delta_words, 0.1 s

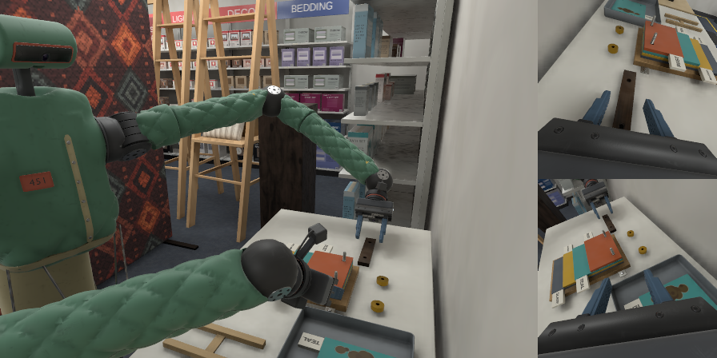R 98 401 579, 50 59 64, 79 0 -62, 57. L 299 484 952, -32 60 -74, -92 1 40, 58. Camera 530, 0 30 95, 100 1 0

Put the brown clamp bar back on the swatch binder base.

R right 0 L left 1 down 3 near 2 tipaway 0
